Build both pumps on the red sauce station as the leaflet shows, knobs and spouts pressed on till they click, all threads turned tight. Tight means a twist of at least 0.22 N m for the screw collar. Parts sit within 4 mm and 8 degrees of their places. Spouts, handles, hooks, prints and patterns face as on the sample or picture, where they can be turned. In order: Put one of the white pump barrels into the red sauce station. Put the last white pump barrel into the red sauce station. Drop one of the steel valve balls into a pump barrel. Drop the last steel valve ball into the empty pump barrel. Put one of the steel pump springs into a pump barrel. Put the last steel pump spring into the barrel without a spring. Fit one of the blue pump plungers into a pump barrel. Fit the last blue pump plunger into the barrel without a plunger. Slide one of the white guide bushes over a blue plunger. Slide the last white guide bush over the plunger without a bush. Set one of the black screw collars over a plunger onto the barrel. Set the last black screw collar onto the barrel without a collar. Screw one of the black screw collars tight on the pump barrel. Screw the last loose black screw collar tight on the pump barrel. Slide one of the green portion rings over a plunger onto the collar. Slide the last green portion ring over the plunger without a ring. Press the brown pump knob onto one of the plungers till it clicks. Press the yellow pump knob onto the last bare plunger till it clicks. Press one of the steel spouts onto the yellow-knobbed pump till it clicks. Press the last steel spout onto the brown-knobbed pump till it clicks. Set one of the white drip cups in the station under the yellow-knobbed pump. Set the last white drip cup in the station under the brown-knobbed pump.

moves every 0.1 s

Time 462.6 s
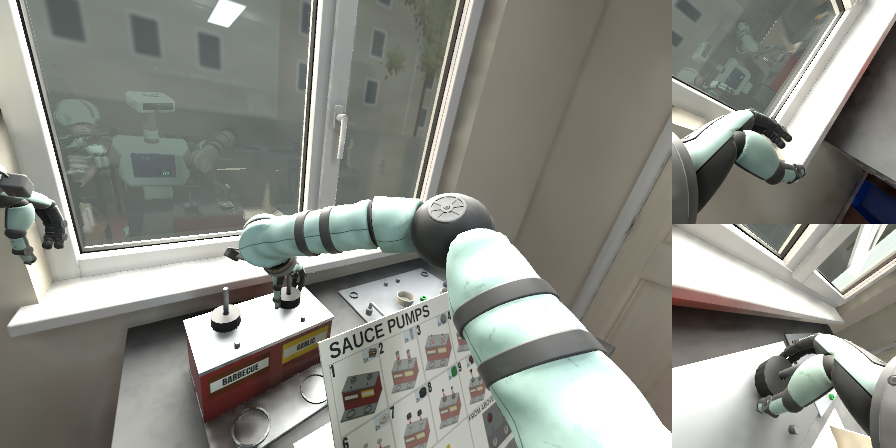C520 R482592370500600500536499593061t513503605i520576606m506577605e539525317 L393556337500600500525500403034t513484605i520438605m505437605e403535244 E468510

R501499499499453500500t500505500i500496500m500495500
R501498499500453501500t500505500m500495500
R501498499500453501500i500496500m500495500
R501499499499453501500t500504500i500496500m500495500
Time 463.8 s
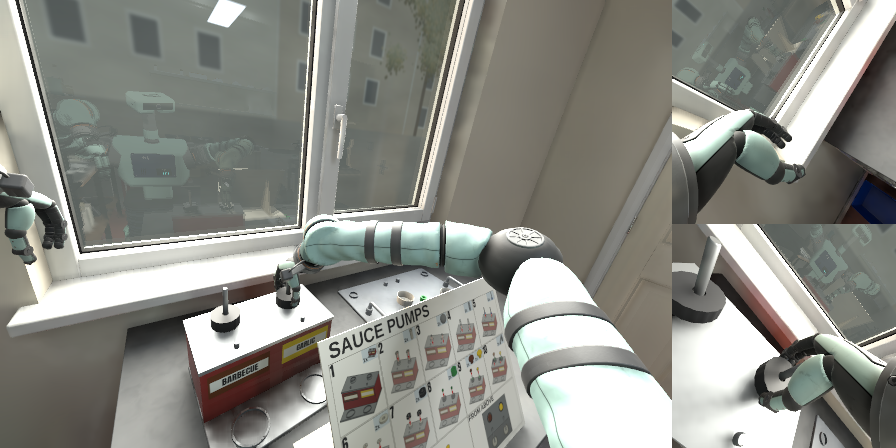C520 R482592370500600500442500581048t514510605i520569605m506570605e563534320 L393556337500600500525500403034t513484605i520438605m505437605e402535244 E468510

R500499499500545500500
R501498499500550500500t502520497e459484497
R502498499500539500500
R502498499501519500500t509519497m498488498
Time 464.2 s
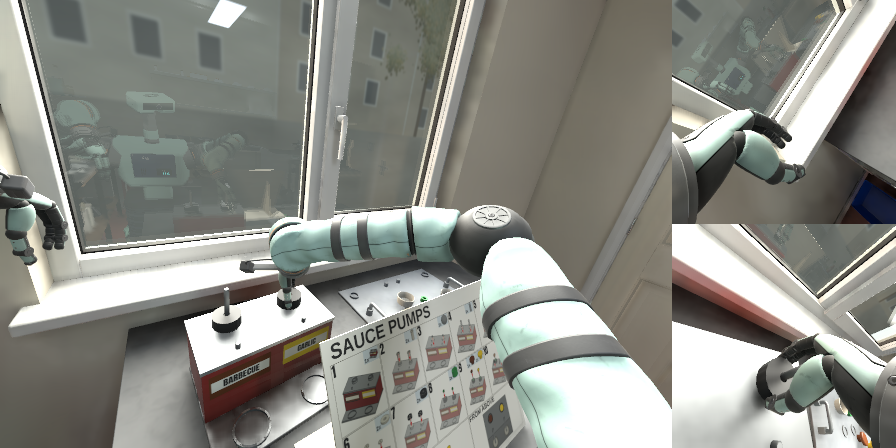C520 R483592371500600500502500600047t506511604i521568605m507571605e550528319 L393557338500600500525500403034t513484605i520438605m505437605e403535244 E468510

Rt512520497
Rt514520497m498487498
Rt515520497
hold
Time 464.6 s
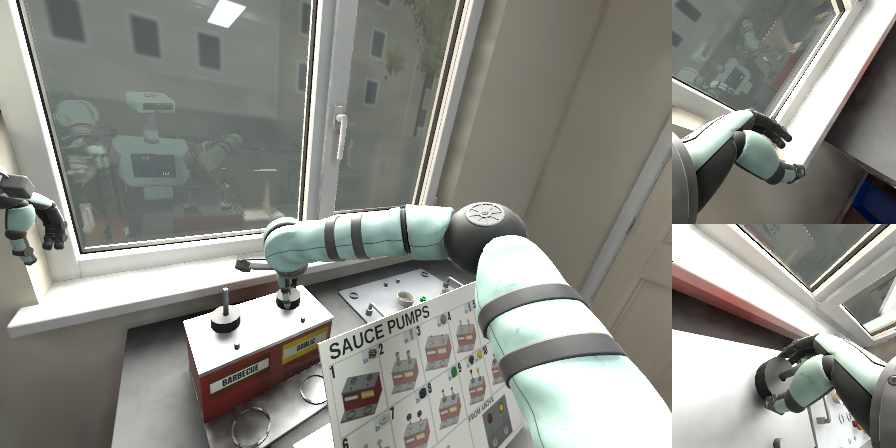C520 R482592370500600501506499600047t507511604i522568605m506570605e549527318 L393556337500600500525500403034t513484605i520438605m505437605e403535244 E468510

hold
Rt515520497i496490499
hold
hold
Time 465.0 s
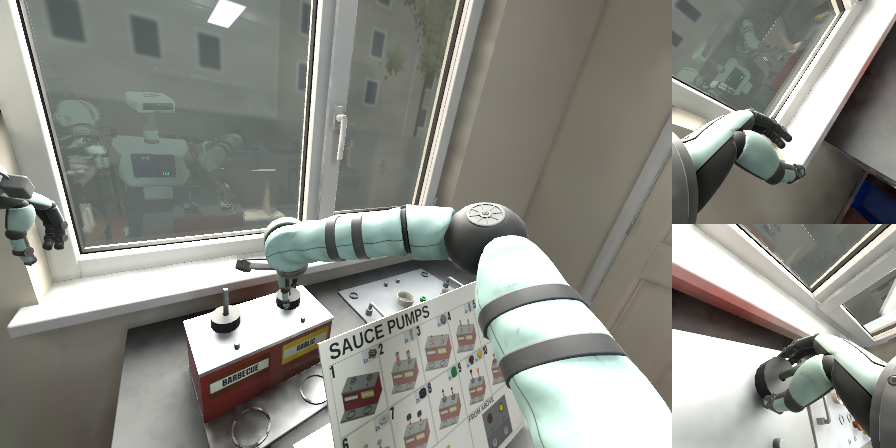C520 R482592371500600501505499600047t509510604i522568605m506570605e549527318 L393556337500600500525500403034t513484605i520438605m505437605e403535244 E468510

Le504494500
Le505489499
Le506487500
Re496501500 Le508488501
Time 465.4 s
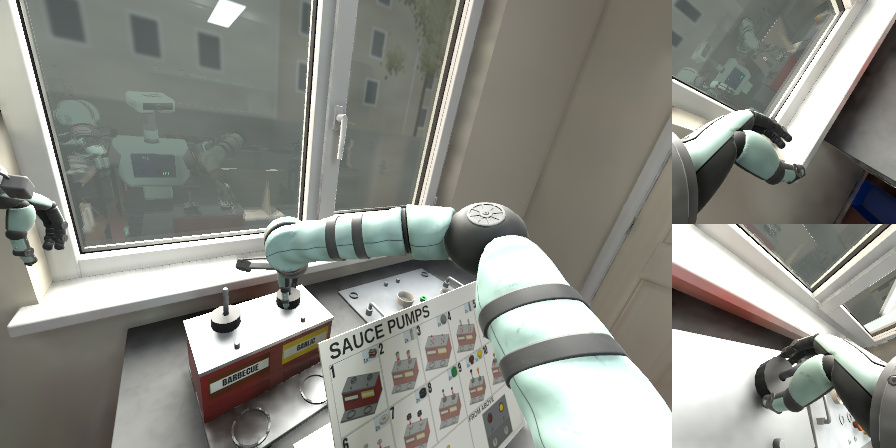C520 R482592371500600500505500600047t510510604i522568606m506570605e549527318 L393557338500600500525500403034t513484605i520438605m505437605e403530243 E468510

hold
Rt513521496i495489498 Le505498503
hold
hold
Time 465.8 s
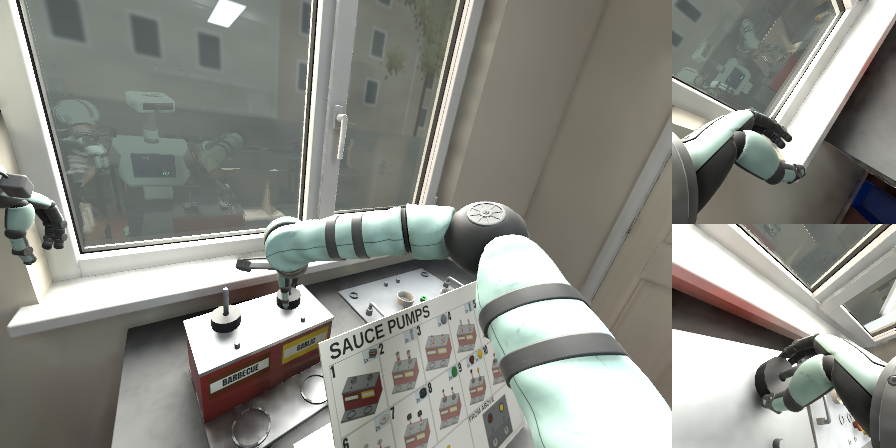C520 R482592370500600500505500600047t511510604i521569605m506570605e549527318 L393556337500600500525500403034t513484605i520438605m505437605e405527242 E468510

hold
hold
R501498499500503500500t507511499i497494500m499494499
Rt501501500i500499500m500499500
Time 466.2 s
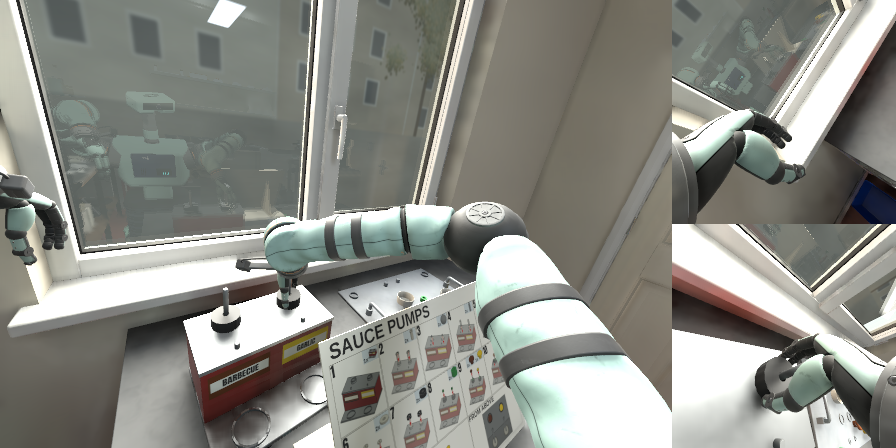C520 R482592371500600500506500600048t511510604i521569605m505570605e549527318 L393556337500600500525500403034t513484605i520438605m505437605e405527242 E468510

Rt500499500i500501500m500501500
R501496498t500499500i500502500m500502500
R501486498500501500500t501499500i500502500m500502500
R500474498t501498500i500502500m500503500
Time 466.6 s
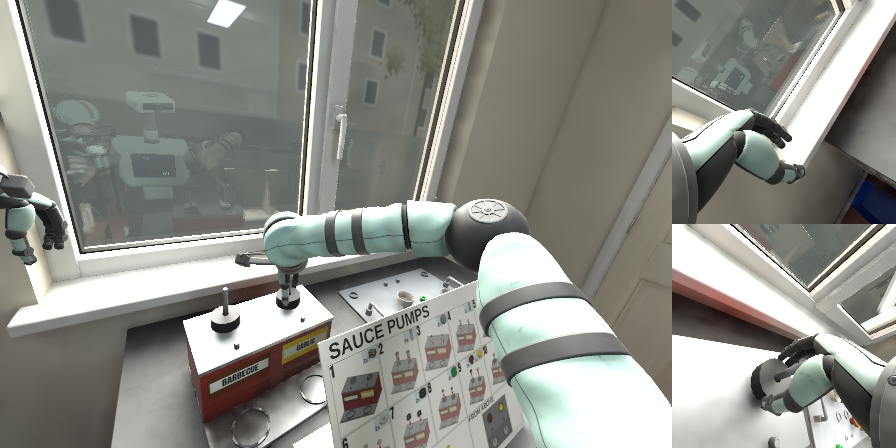C520 R482588370500600500507500600052t510508604i521572605m505573605e548526318 L393556337500600500525500403034t513484605i520438605m505437605e405527242 E468510

R500463498500500500500t501492500i499506500m500506500
R500456498t502503500i499497500m500497500
R498460498i499492500m500490500
R495469496500499500500t501512500i499488500m500488500
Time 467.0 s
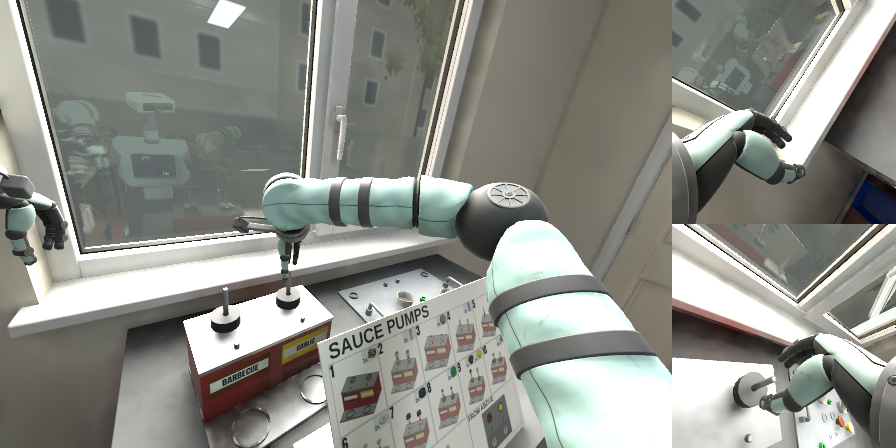C520 R482572370500600500507500600048t512509604i520568605m505569606e549520315 L393556338500600500525500403034t513484605i520438605m505437605e405527242 E468510

R491477494500495500500t501503500i499499500m500499500
R486481492500490500500t501510499i499497499m500497499
R478479488500486500500t500502500i500497500m500497500
R471476484500484500500t500503500i500497500m500496500
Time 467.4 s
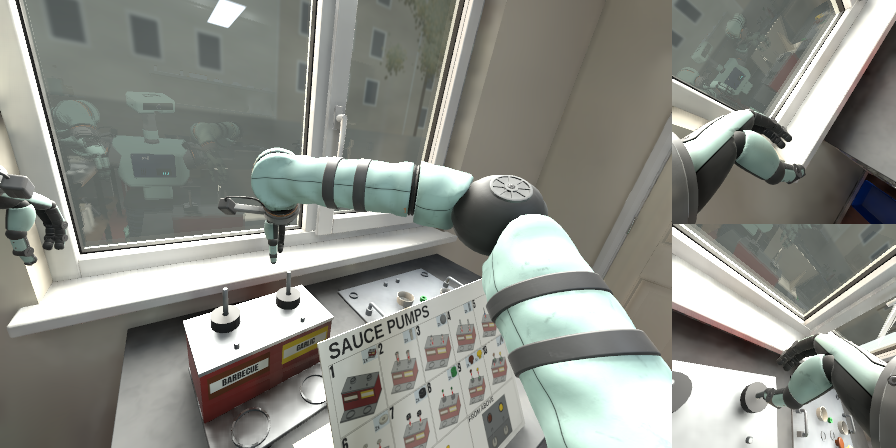C520 R473563366500600500490500599036t513516604i520564605m505564605e547518314 L393556337500600500525500403034t513484605i520438605m505437605e405527242 E468510

R468476483501485500500t501509499i500493500m500493499
R468478482500486500500t500501500i500499500m500499500
R469480482500486500500t500499500
R470481484500486500500
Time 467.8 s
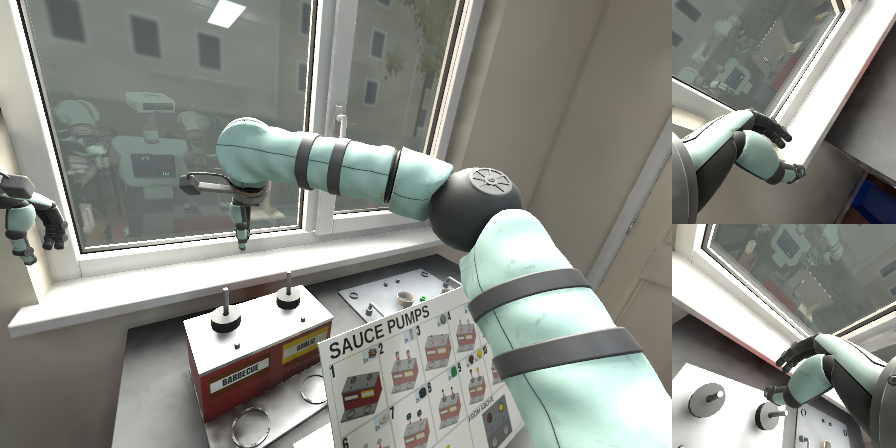C520 R461555360500600500471500596031t513519604i520561605m505562605e539517312 L393556338500600500525500403034t513484605i520438605m505437605e405527242 E468510

R475484487500487500500
R482488489500490501500
R491492493e491499497
hold
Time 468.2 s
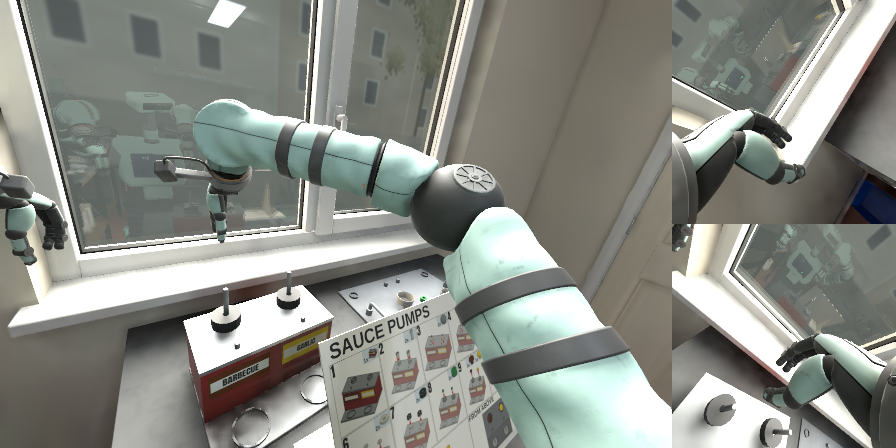C520 R452550356500600500457500590034t513517604i520562605m505563605e533516311 L393556337500600500525500403034t513484605i520438605m505437605e405527242 E468510

hold
hold
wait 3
R502499499
hold
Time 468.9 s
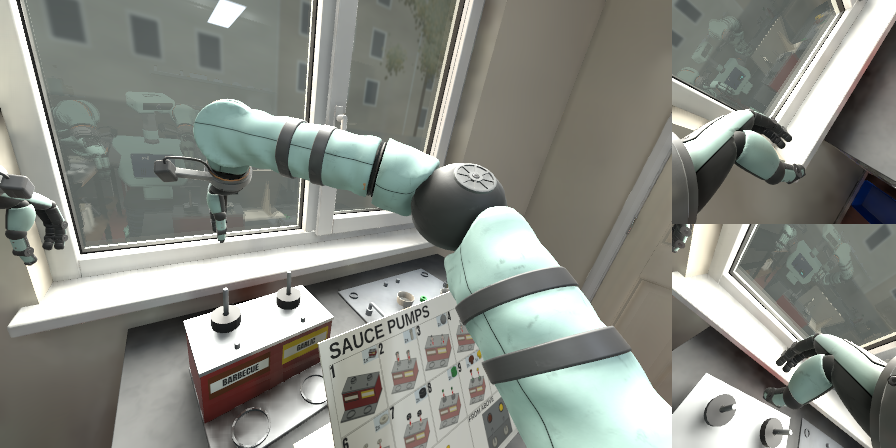C520 R453550356500600500458500591034t513517604i520562605m505563605e533516311 L393556337500600500525500403034t513484605i520438605m505437605e405527242 E468510

hold
hold
B498500500
B491500497
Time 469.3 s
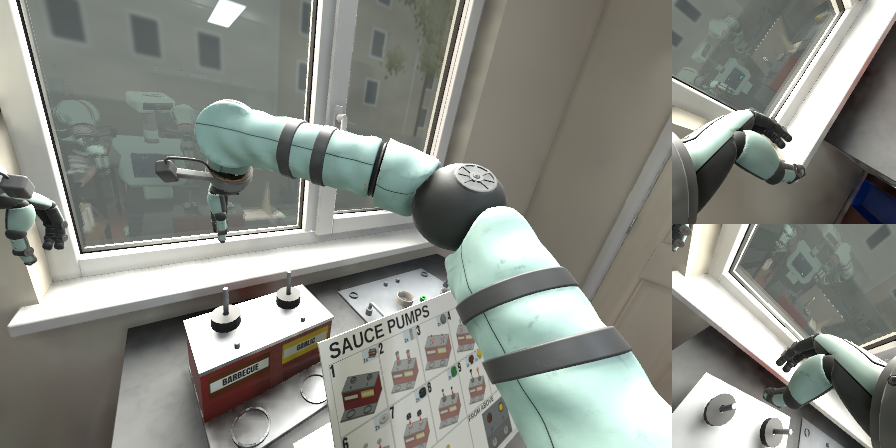C520 R453550356500600500458500591034t513517604i520562605m505563605e534516311 L393557337500600500525500403034t513484605i520438605m505437605e405527242 E468510

B482500493
B472500489
B463500485
B455500482
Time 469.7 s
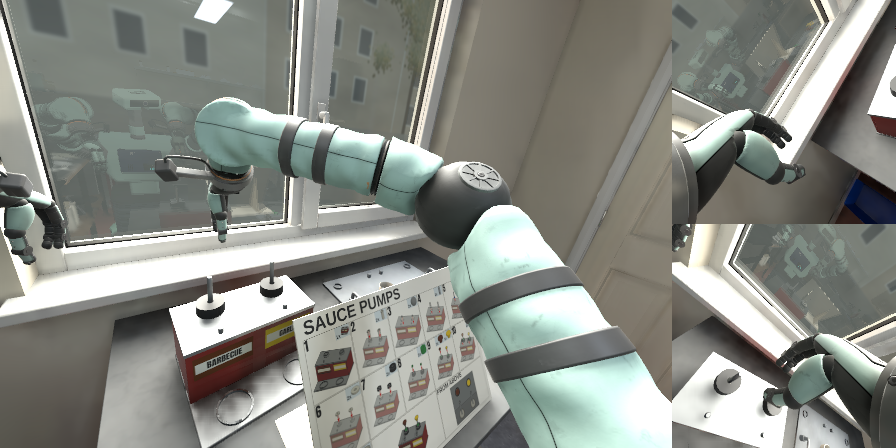C520 R453550355500600500458500591034t513517604i520562605m505563605e535515309 L393556337500600500525500403034t513484605i520438605m505437605e405526240 E468510

B448500480
B442500477
B438500475
B435501474
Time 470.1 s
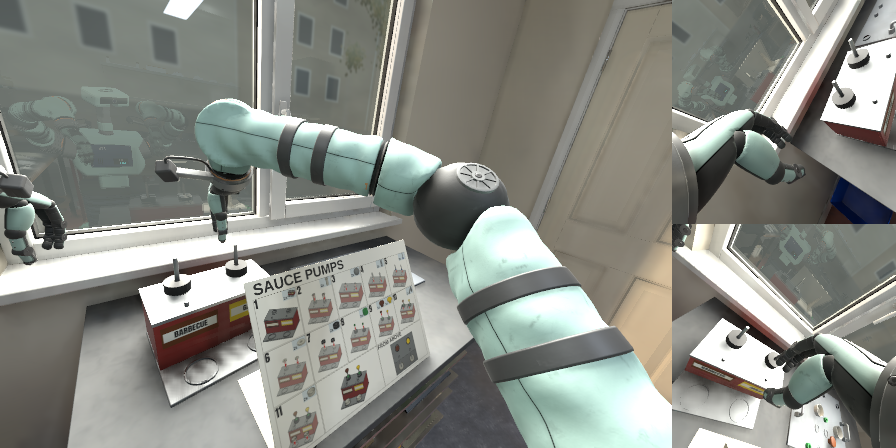C520 R453550356500600500458500591034t513517604i520562605m505563605e531516314 L393556337500600500525500403034t513484605i520438605m505437605e402527243 E468510

B433501473
B433501473
B433500474
B436500475
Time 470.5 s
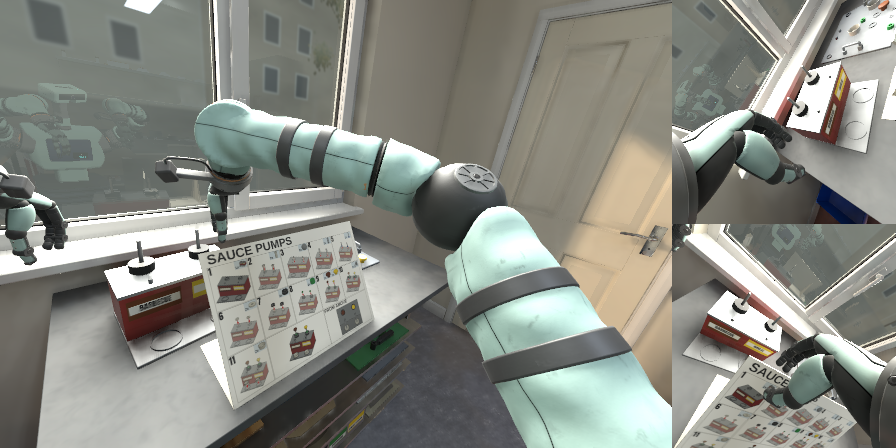C520 R453550356500600500458500591034t513517604i520562605m505563605e530516314 L393556338500600500525500403034t513484605i520438605m505437605e402527244 E468510

B439500476
B445501478
B451501480
B459500483
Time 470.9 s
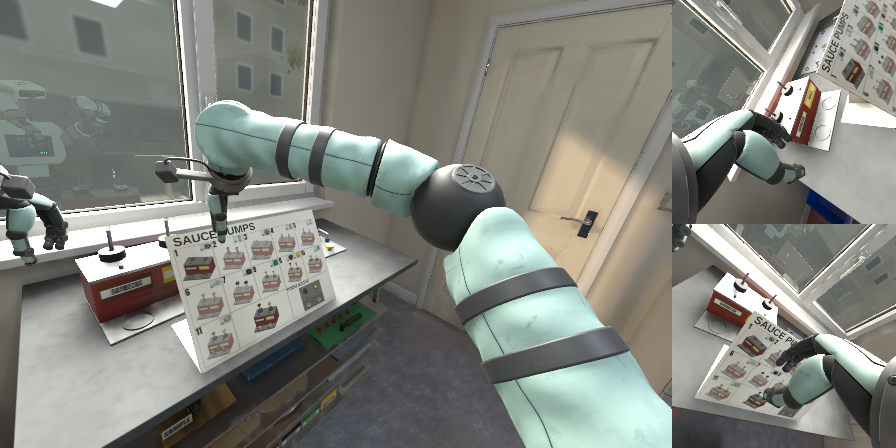C520 R452550357500600500458500591034t513517604i520562605m505563605e532517312 L392556338500600500525500403034t513484605i520438605m505437605e404527243 E468510

B467500487
B476500490
B485500494
B494499498
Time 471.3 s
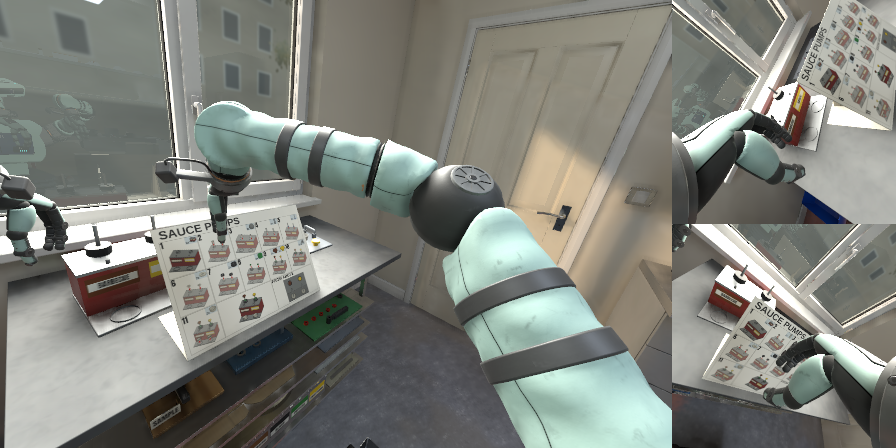C520 R452550357500600500458500591034t513517604i520562605m505563605e532517312 L392556338500600500525500403034t513484605i520438605m505437605e404528244 E468510

B500494498
B501485495
B500475491
B499466487
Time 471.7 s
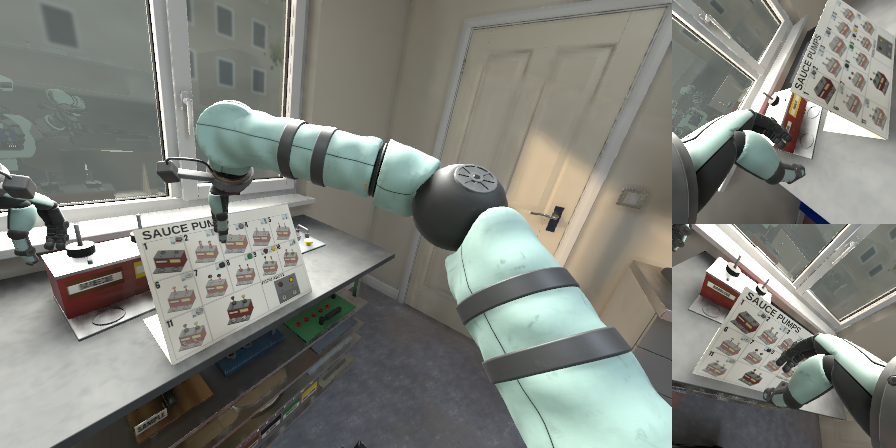C520 R453550357501600500458500591034t513517604i520562605m505563605e536516311 L393557338501600500525500403034t513484605i520438605m505437605e408527243 E468510

B499458484
B499450481
B498444479
B498439477
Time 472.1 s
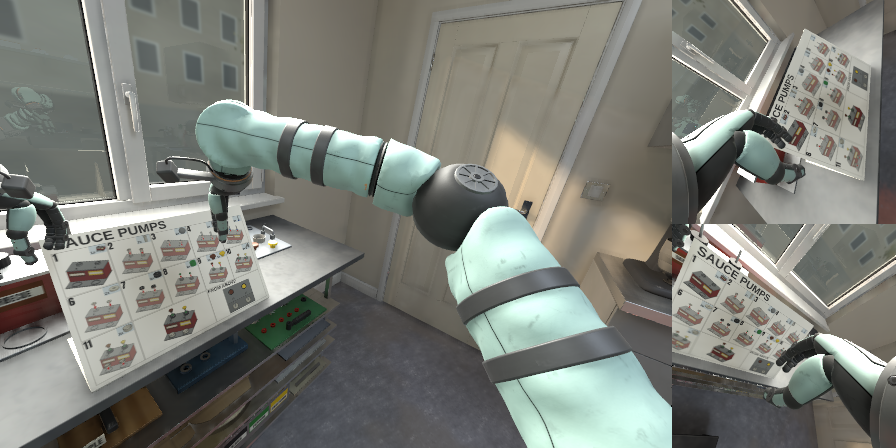C520 R453550356500600500458500591034t513517604i520562605m505563605e530516310 L393557338500600500525500403034t513484605i520438605m505437605e402527240 E468510

B498436476
B498434475
B498433475
B498434475
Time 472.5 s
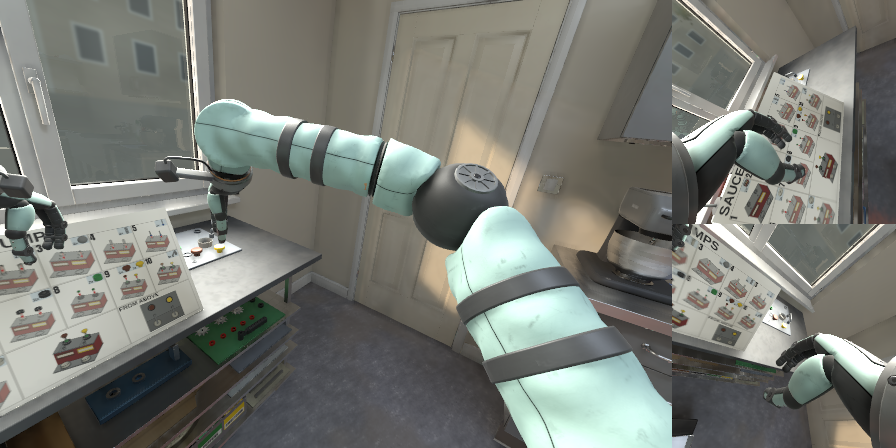C520 R453550356500600500458500591034t513517604i520562605m505563605e534516311 L393556337500600500525500403034t513484605i520438605m505437605e405527242 E468510

B498436476
B498440477
B498445479
B499453482
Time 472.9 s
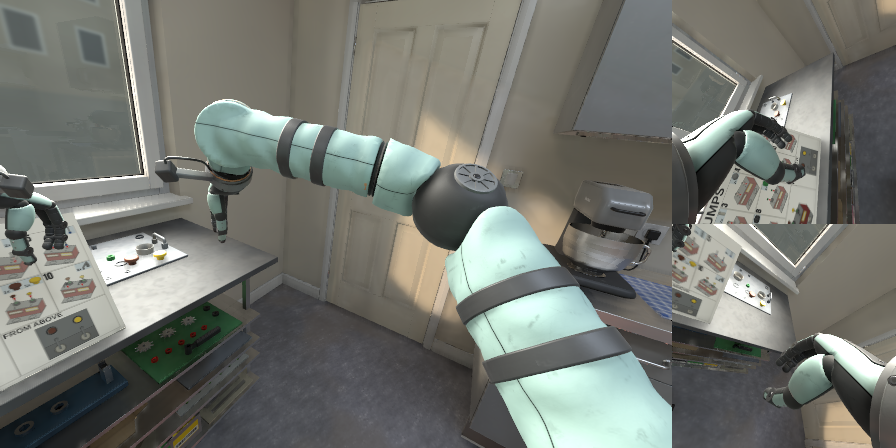C520 R452550356499600500458500591034t513517604i520562605m505563605e530516309 L392556337500600500525500403034t513484605i520438605m505437605e401527239 E468510

B499460485
B499468488
B500477492
B500487495
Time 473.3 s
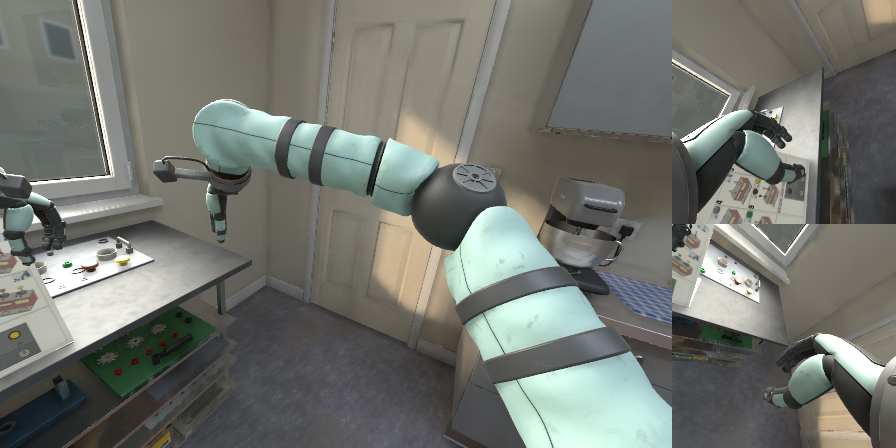C520 R452550356499600500458500591034t513517604i520562605m505563605e532516310 L392556337500600500525500403034t513484605i520438605m505437605e403527241 E468510

hold
hold
hold
hold
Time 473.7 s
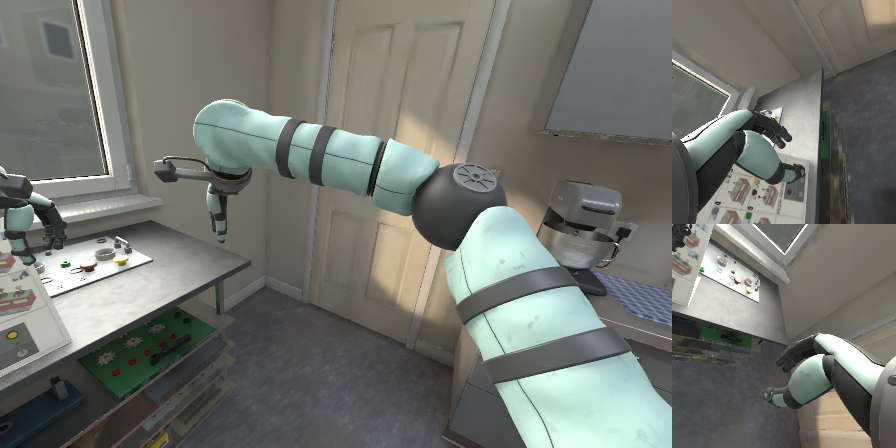C520 R452550356500600500458500591034t513517604i520562605m505563605e534516311 L392556337500600500525500403034t513484605i520438605m505437605e405527242 E468510

hold
hold
hold
R500498498
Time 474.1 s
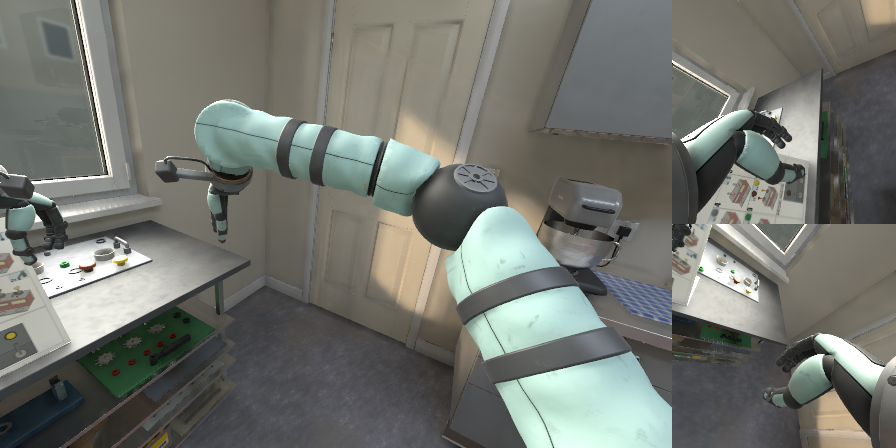C520 R453550356500600500458500591034t513517604i520562605m505563605e533516311 L393556337500600500525500403034t513484605i520438605m505437605e405527242 E468510

hold
hold
B501499500
B503494502
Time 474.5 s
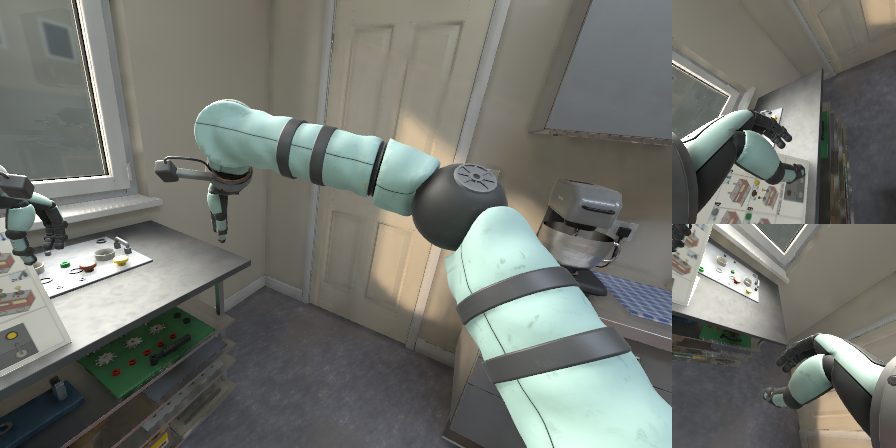C520 R453550356500600500458500591034t513517604i520562605m505563605e534516311 L393556338500600500525500403034t513484605i520438605m505437605e405527242 E468510

B506487505
B509479509
B513471511
B516464514
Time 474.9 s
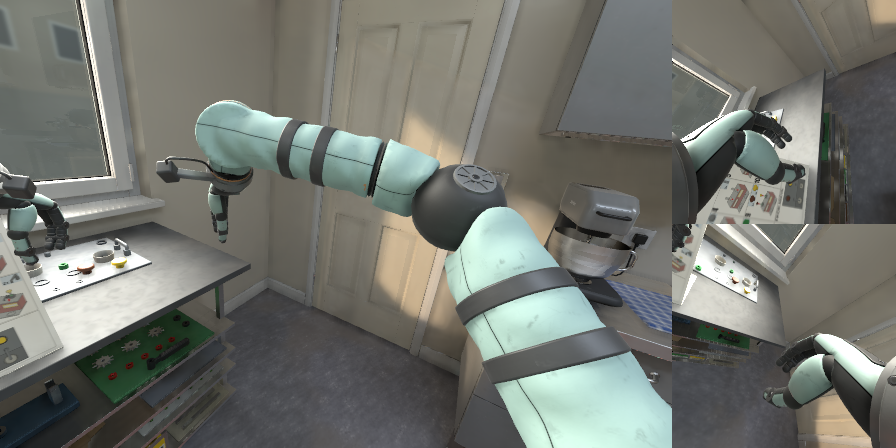C520 R453550357500600500458500591034t513517604i520562605m505563605e533517310 L393557338500600500525500403034t513484605i520438605m505437605e405527242 E468510

B519459516
B522453518
B524448521
B526444522
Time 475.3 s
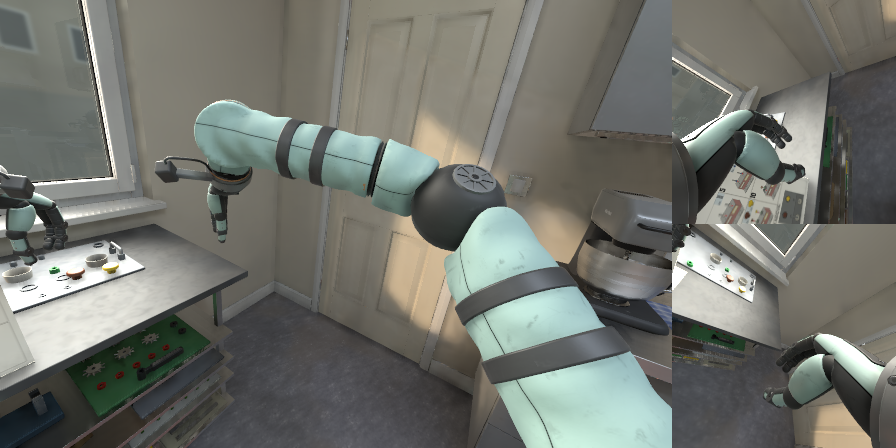C520 R453550357500600500458500591034t513517604i520562605m505563605e533516308 L393557338500600500525500403034t513484605i520438605m505437605e404527241 E468510

B528441523
B529439524
B529438525
B529438525
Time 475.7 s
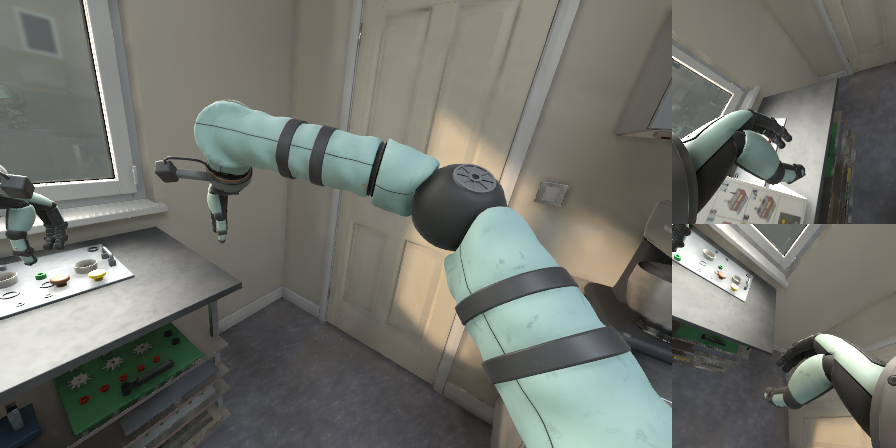C520 R452550356500600500458500591034t513517604i520562605m505563605e533516311 L392556338500600500525500403034t513484605i520438605m505437605e405527242 E468510

B529438524
B529439523
B527443523
B525446522
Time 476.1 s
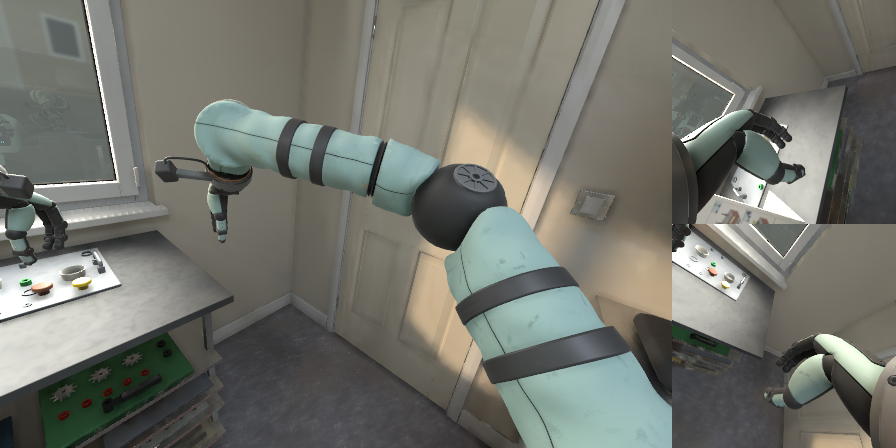C520 R452550356500600500458500591034t513517604i520562605m505563605e532516307 L392556337500600500525500403034t513484605i520438605m505437605e403527240 E468510

B523450519
B521456517
B518462515
B515468513
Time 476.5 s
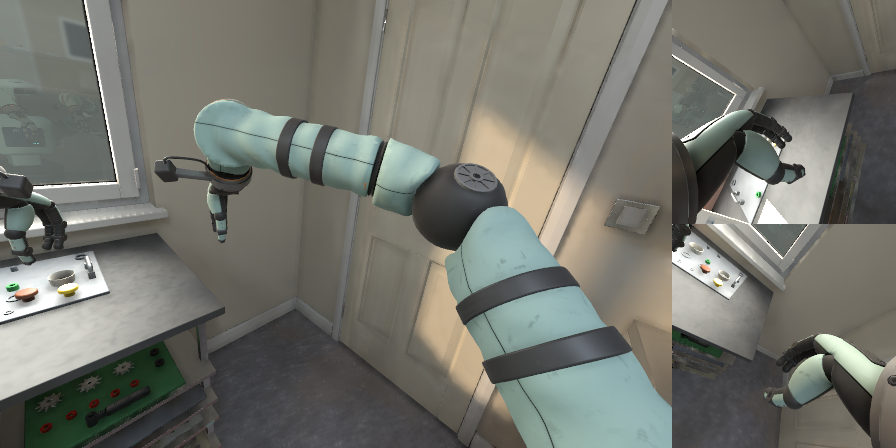C520 R452550356500600500458500591034t513517604i520562605m505563605e532516308 L392556337500600500525500403034t513484605i520438605m505437605e403527240 E468510

B511474510
B508482507
B505490504
hold
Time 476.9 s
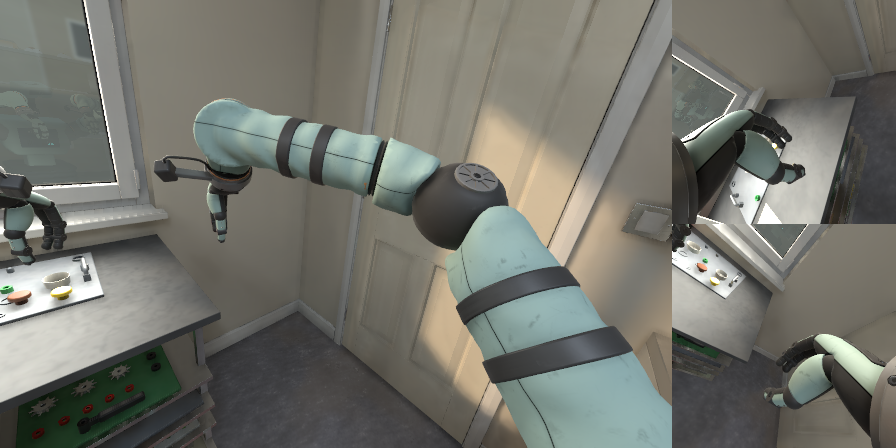C520 R452550356500600500458500591034t513517604i520562605m505563605e533516310 L392556337500600500525500403034t513484605i520438605m505437605e404527241 E468510

B504499503
B511499506
B518497510
B524496513
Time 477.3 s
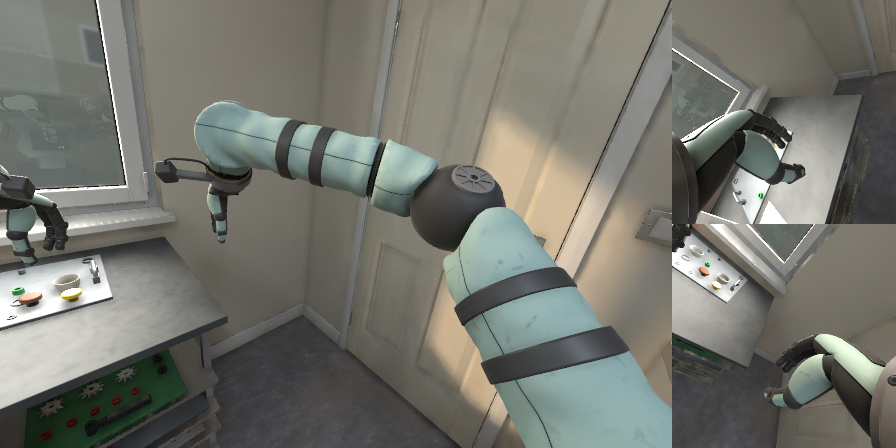C520 R452550357500600500458500591034t513517604i520562605m505563605e533517313 L392556338500600501525501403034t513484605i520438605m505437605e405528244 E468510

B530495516
B536494519
B541493522
B545493524
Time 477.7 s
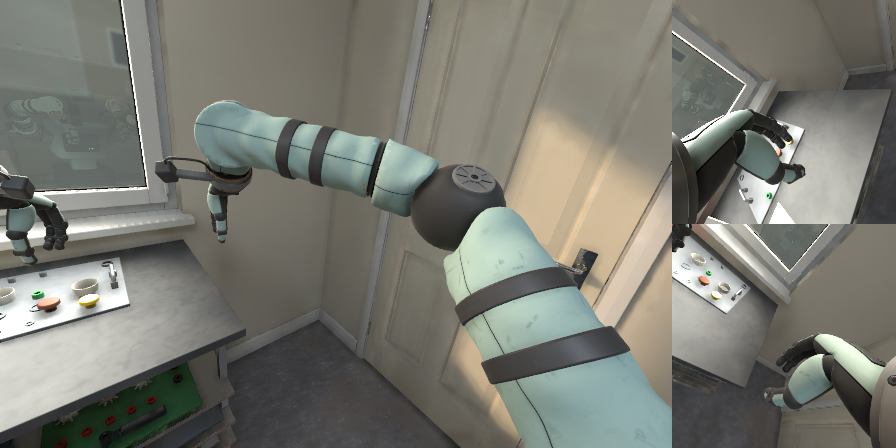C520 R452550357500600500458500591034t513517604i520562605m505563605e535516309 L392556338500600500525500403034t513484605i520438605m505437605e406527242 E468510

B549493527
B553492529
B556491530
B559491531
